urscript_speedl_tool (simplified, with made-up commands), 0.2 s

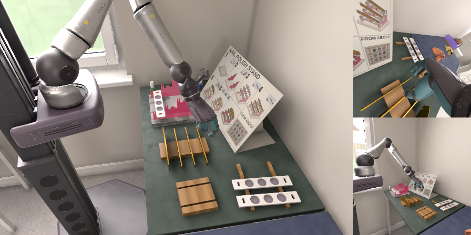R 91 651 662, 0 100 1, 68 1 -73, 51, tips 15 14 124, 23 80 125, 6 80 125, -10 40 66, -21 39 60. Base. Camera 1544, -2 67 75, 100 3 0

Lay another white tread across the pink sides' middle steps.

speedl(in_tool([0.039, 0.239, 0.046, 0.02, 0.00, 0.68]), a=5)
rq_move(120)
set_thumb([0.000, 0.000, 0.000])
set_index([0.000, 0.000, 0.000])
set_middle([0.000, 0.000, 0.000])
set_ring([0.000, 0.000, 0.000])
set_little([0.000, 0.000, 0.000])
set_base([0.000, 0.000, 0.00])
